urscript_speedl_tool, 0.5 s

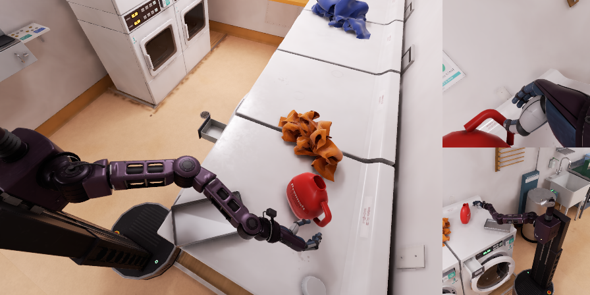R 270 654 125, 86 23 46, 48 0 -88, 32, tips 13 17 104, 18 61 105, 3 62 105, -10 62 102, -23 64 92. Camera 805, -2 84 55, 100 2 0

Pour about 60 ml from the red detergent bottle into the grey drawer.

speedl(in_tool([-0.002, 0.000, 0.065, -0.02, 0.00, 0.01]), a=5)
rq_move(166)
set_thumb([0.000, 0.003, -0.001])
set_index([0.000, 0.000, 0.001])
set_middle([0.000, 0.002, 0.000])
set_ring([0.000, -0.005, 0.000])
set_little([0.000, -0.004, 0.001])
